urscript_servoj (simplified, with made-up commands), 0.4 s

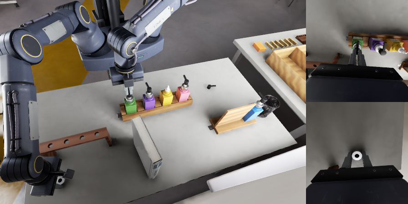R joints 25 65 0 45 -20 62 -84, 604 -449 14, 0 0 -100, 92 -39 0, 30. L joints -18 58 37 82 -49 72 -120, 435 -102 172, 1 0 -100, 18 98 0, 5. Torso joints 542. Base. Camera 826 -215 693, -48 28 -83, 44 90 5
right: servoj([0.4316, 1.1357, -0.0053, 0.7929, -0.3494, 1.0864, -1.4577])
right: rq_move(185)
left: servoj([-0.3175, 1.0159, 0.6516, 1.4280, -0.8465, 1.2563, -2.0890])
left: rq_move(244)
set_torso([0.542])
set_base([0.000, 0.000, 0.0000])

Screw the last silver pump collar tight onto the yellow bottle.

right: servoj([0.4307, 1.1283, -0.0052, 0.7999, -0.3493, 1.0866, -1.4572])
right: rq_move(208)
left: servoj([-0.3176, 1.0047, 0.6541, 1.4270, -0.8326, 1.2721, -2.0961])
left: rq_move(238)
set_torso([0.540])
